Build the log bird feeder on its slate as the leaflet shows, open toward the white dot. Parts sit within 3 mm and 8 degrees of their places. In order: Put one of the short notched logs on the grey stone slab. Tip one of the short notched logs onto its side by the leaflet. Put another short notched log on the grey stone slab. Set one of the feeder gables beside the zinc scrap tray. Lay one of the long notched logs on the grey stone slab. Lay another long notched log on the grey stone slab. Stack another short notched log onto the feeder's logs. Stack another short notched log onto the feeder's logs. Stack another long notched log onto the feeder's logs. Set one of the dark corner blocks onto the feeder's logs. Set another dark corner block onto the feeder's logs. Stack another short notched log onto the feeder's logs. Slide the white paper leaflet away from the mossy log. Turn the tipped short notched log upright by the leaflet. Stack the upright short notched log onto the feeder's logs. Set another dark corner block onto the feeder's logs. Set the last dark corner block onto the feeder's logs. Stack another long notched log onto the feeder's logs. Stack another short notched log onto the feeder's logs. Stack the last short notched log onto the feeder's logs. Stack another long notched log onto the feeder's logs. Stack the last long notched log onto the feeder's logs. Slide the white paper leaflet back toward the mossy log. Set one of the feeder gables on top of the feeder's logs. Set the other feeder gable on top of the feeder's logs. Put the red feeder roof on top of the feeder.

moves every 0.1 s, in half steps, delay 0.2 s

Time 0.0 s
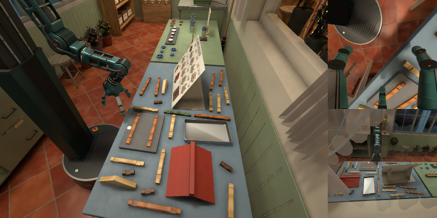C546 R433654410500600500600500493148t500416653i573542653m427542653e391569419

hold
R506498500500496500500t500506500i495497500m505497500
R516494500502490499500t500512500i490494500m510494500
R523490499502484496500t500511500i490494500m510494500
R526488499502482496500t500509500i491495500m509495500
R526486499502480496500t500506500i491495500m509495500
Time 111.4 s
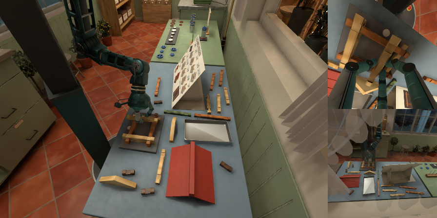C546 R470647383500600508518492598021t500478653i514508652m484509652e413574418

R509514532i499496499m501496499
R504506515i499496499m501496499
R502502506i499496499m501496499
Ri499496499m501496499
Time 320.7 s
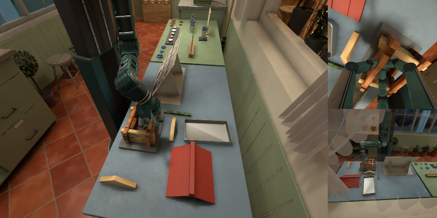C546 R479640363493599510402491517020t500478653i515509652m486508652e458581426

R497506503500500500500i500496499m501496499
R497504503i500496499m501496499
Ri499496499m501496499
Ri499496499m501496499
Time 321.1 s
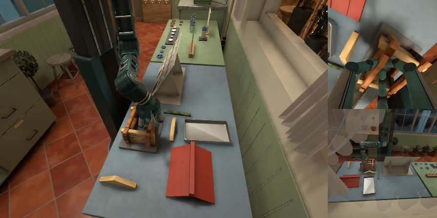C546 R478641363493599510402491516021t500478653i515509652m486508652e458581426

Ri499496499m501496499
Rt500505498i500497500m501497499
Rt500502499i500499500m500499500
Rt500499500i501500500m499500500
Rt500499500i501501500m499501500
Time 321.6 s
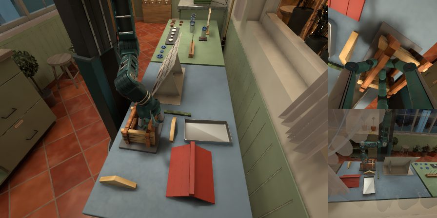C546 R478641363493599510402491516021t500477653i515509652m486508652e458581426

Rt500498500i502501500m498501500
Rt500498500i503502500m497502500
Rt500495500i506503500m493504500
Rt500493499i508505500m490506500
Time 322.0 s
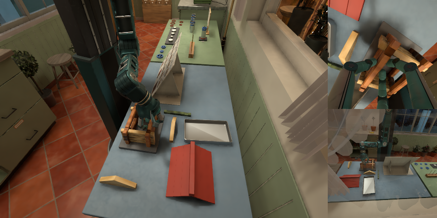C546 R478641364493599510402491516026t500475653i517510652m484509652e458581426

Rt500496500i507504501
Rt500499500i505503501
hold
hold
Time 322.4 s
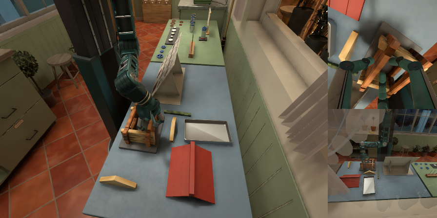C546 R478641363493599510402491516043t500469653i525515652m475515652e458581426

R500496500
R500482500e500482500
R500468500e500466500
R500462500e500458500
R500472500e500468500
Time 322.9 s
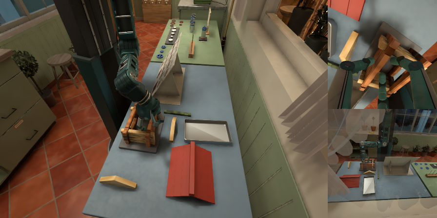C546 R478639363493599510402491516043t500470653i526515653m474515652e458577426

R500486500
hold
hold
R500486500t500502499i498499499m501500500
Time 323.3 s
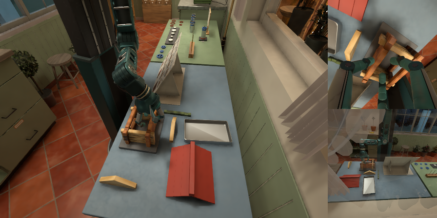C546 R478634363493599510402491516043t500470653i526515653m474515652e458573426

R500472500t500506498i494496498m505497499
R500466500t500502499i499499499m501500500
R500468500t500503499i496498499m504498499
R500478500t500498501i502501501m499501501
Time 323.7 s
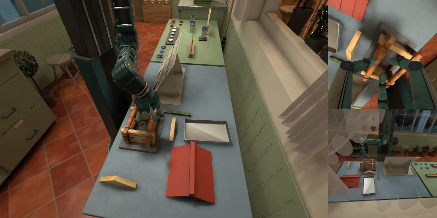C546 R478630363493599510402491516037t500473652i523513651m476514652e458574426

R500488500i502501501
hold
hold
hold
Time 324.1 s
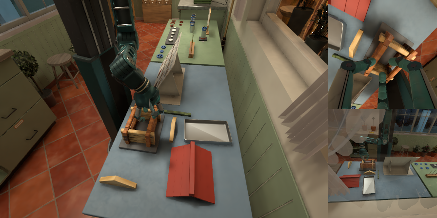C546 R478626363493599510402491516039t500472652i523514652m476514652e458573426

B496500499
B484500495
B467500487
B454501478
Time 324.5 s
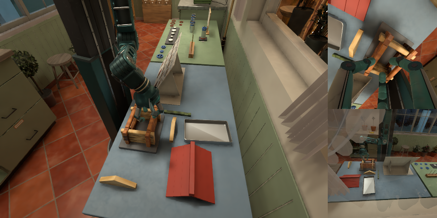C546 R477627364492599510402491515039t500472652i524514652m476514652e456573427

B449502475
B451502477
B460502482
B476501488
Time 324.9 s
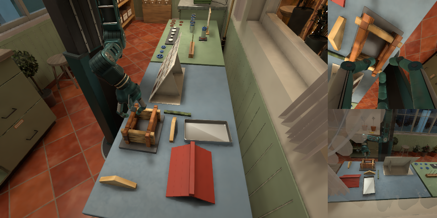C546 R454626372494599510402492520039t500472652i524514652m476514652e438573435

B492501491
B503501482
B507501466
B509501452
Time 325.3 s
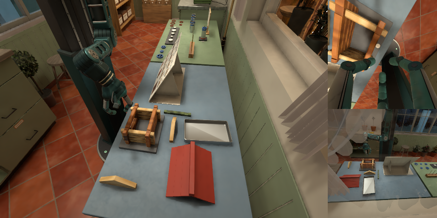C546 R446626373494599510403491525040t500472652i524514652m476514652e432573437

R494500500500502500500 B509501447
B508501452
B505501466
B503501485
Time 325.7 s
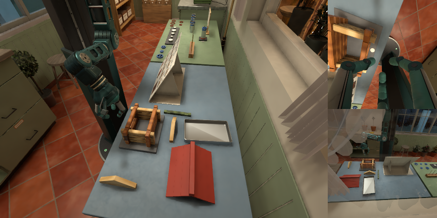C546 R438626367495599512408491539040t500472652i524514652m476514652e433573432

R504500502500498500500
hold
R498498501
hold
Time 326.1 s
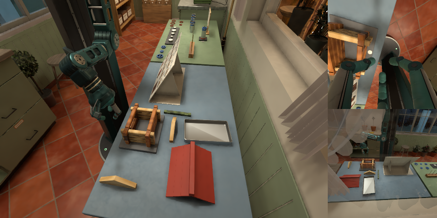C546 R437626366495599512409491541040t500472652i524514652m476514652e434573431

hold
hold
R518496506500490500500 B500500500
R534490513497476500500
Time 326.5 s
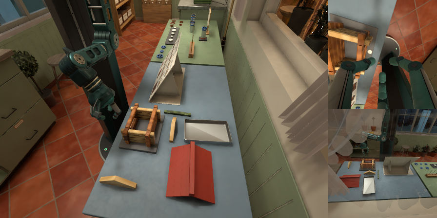C546 R437626366495599512409491541040t500472652i524514652m476514652e434573431

R555484519492458496500
R570482524486446496500
R579480528479434497500
R579480528475426495500
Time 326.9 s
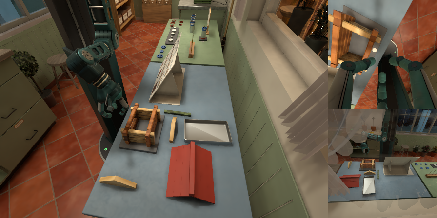C546 R447623369494600504401494515040t500472652i524514652m476514652e434573435

R575480526471424493500
R570480527471424493500
R566480525471424493500
R563480525469424495500
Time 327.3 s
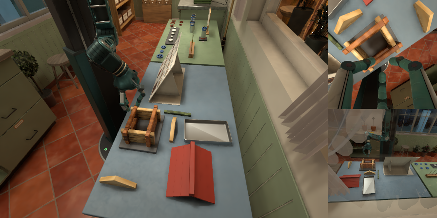C546 R463619375501598482407494463040t500472652i524514652m476514652e432573441

R559480523471426496500
R558480525469424497500
R555482524468424496500
R552482527468426496500
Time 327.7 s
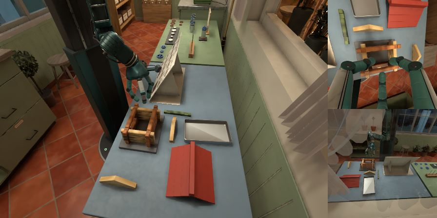C546 R477615379518592465441482422040t500472652i524514652m476514652e428573444

R549480527467426499500
R549478527467424499500
R549478527466426497500
R547480528465426499500
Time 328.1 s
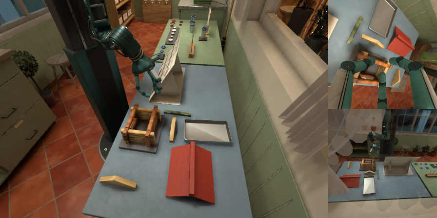C546 R488610385541582460488461409040t500472652i524514652m476514652e425572444

R546480529465426499500
R544478531465426499500
R543478532463426497500
R543478535462426498500
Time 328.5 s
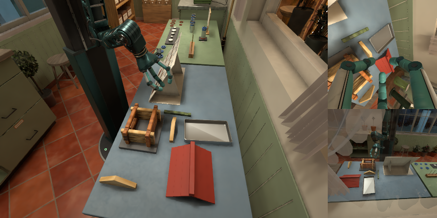C546 R498606391562572468533439428040t500472652i524514652m476514652e424572442

R541478536462428498500
R540478537463428497500
R537480537463428497500
R538480539462426498500
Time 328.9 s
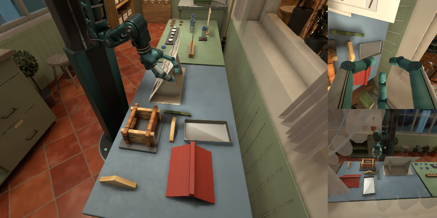C546 R507601399576564486559424473040t500472652i524514652m476514652e424573439

R536480543462426498500
R535480544463426497500
R532480544463426497500
R529482546463426500500
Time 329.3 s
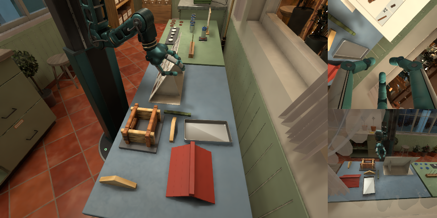C546 R515596409577562511558423527040t500472652i524514652m476514652e427573436

R529484549464426501500
R526484552467426502500
R524486553469426503500
R523488554468424506500
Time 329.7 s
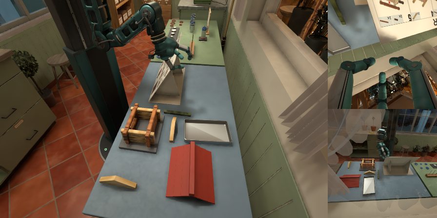C546 R521593420565568533531436571040t500472652i524514652m476514652e434573432

R520490554470424507500
R517492557471424509500
R515492558472424513500
R513494562473424515500
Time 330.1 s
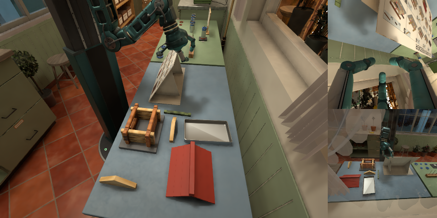C546 R524591432538580546488455589040t500472652i524514652m476514652e445573430

R512496563475424516500
R508500564477424519500
R504502567478424521500
R501504572481424524500
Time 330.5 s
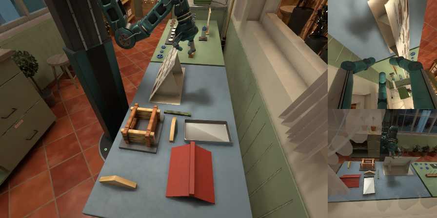C546 R525591445503591541445467577040t500472652i524514652m476514652e460569433

R498506578482426526500
R495510583485426526500
R489512583491434521500
R487512577497446515500
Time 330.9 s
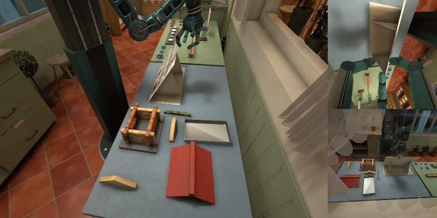C546 R524592460468593519418463543040t500472652i524514652m476514652e472564442

R488510557502462509500
R490506537505478503500
R494502518506490500500
hold
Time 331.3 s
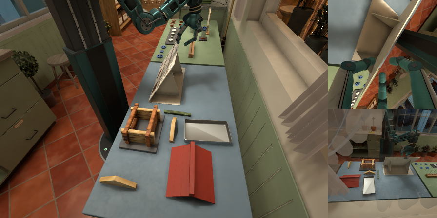C546 R521594473456590507412456517040t500472652i524514652m476514652e475561449

hold
hold
hold
hold
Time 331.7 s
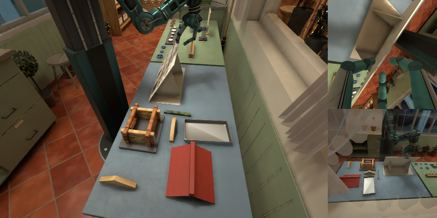C546 R521594474456590508412456515040t500472652i524514652m476514652e475561449

hold
R494510500t500501500i499500500m501499500
R490520501497500500500t500506498i493496497m507496497
R488526502t500502500i499499500m502499500
R487526503t500504501i497498501m503498501
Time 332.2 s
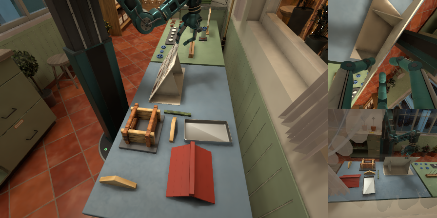C546 R520596474456590508412456515038t500472652i524514652m476514652e473562449

R487526503m502499501
R488524502t500504500i497498500m504498500
R490520501t500505500i496497500m504498500
R493514501t500507498i492496497m507496497
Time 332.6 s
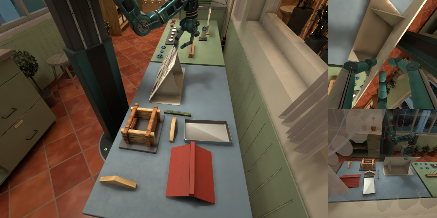C546 R518601474456590507412456515029t500477653i520512653m481511652e470564448

R497508500t500514494i483490491m517490491
Rt500503500i498499500m502499500
R500502500t500503499i496498499m504498499
Rt500509495i489494493m511494493
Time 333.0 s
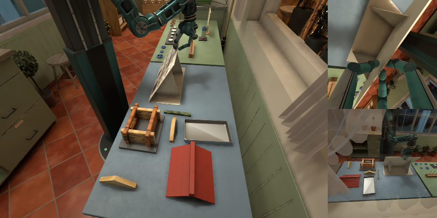C546 R516604474456590507412456515005t500488649i509505648m491505648e468565448

Rt500519488i477487482m523487482
Rt500518488m521488483
Rt500520488i480488484m521488484
hold
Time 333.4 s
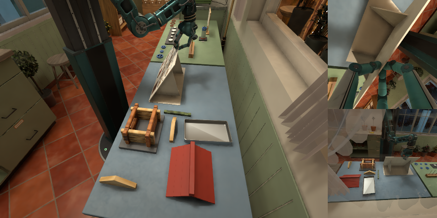C546 R516604474457590507412456515000t500489649i506503647m494503647e468565448

hold
R500498500502500499500
hold
hold
hold
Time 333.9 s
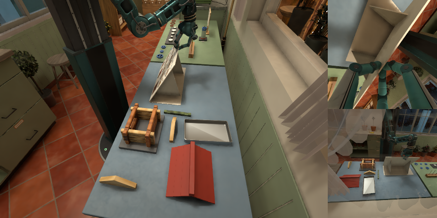C546 R516604474457590507411456515000t500489649i506503647m494503647e468565447

R500498500
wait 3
R491494502500500497500
R481488503499502493500
R468482506498502486500
R457478508497500481500
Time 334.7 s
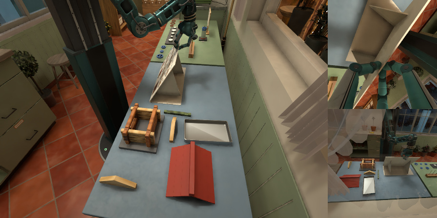C546 R515603475458590508411457515000t500489649i506503647m494503647e466566447

R448478510496500480500
R445478510496500480500
R445480510496500480500
R445482510496500480500
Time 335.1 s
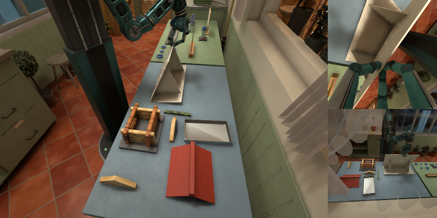C546 R507599476471595506406470517000t500489649i506503647m494503647e455570445

R450484509496500480500
R457482508496500483500
R476478502498498488500
R496474495
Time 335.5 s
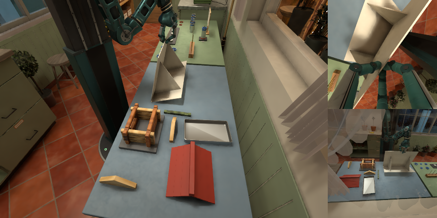C546 R496596478486599503403486517000t500489649i506503647m494503647e445572442

R522482486500498500500
R541492481500496500500
R550498476500494500500
R552500474
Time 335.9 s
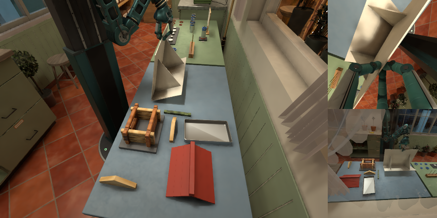C546 R497592477489599502402489516000t500489649i506503647m494503647e447572443

R550498473499496498500
R549498474499494498500
R544498478
R538498483500496500500
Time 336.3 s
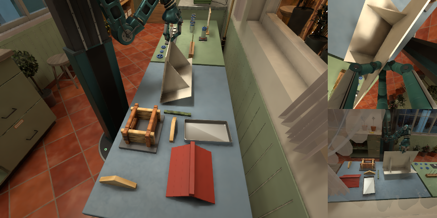C546 R508592471489599502401489512000t500489649i506503647m494503647e452571443

R525498486
R513498491
R503498497
R500498500500500497500
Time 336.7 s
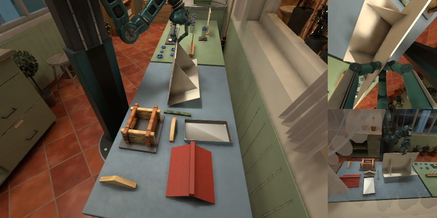C546 R515592468488599501401488510000t500489649i506503647m494503647e456570443

hold
hold
hold
R508504491500498500500
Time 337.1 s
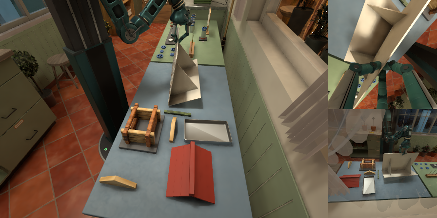C546 R515592468490599501401489510000t500489649i506503647m495503647e455570443

R517510483500496500500
R518518484
R516522491500498503500
R523518496501498507500
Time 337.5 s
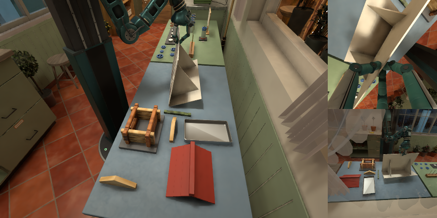C546 R517594466489599501401489508000t500489649i506503647m495503647e456570442

R534510497500500513500
R541512496501500517500
R549516495501500520500
R551518496501500520500
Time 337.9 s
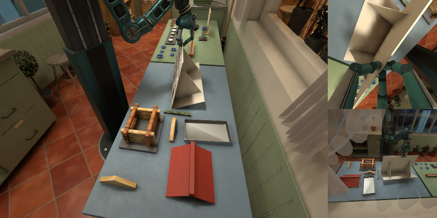C546 R523596465483598502402483508000t500489649i506503647m495503647e464567444

R550520497503500521500
R547522497503500521500
R544522497501500520500
R541522496500500518500
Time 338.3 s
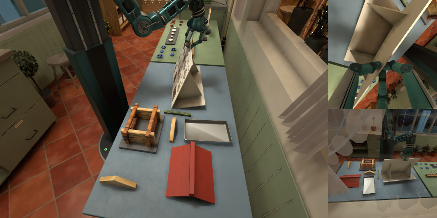C546 R534599464468595503406468507000t500489649i506503647m495503647e478560445

R537522497501500517500
R527518498502500514500
R517512499
R507506499500500503500
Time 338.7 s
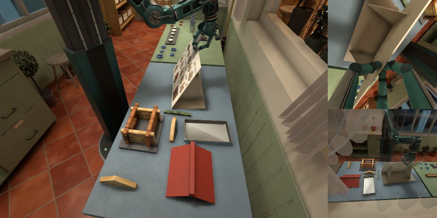C546 R543603463456590504411455507000t500489649i506503647m495503647e490551446

hold
hold
hold
hold
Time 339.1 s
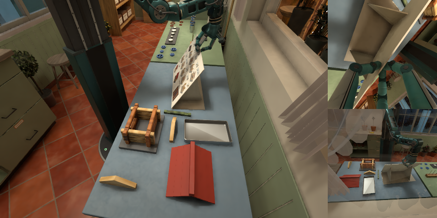C546 R544604463453588504412453507000t500489649i506503647m495503647e492550446

R500498500
hold
hold
hold
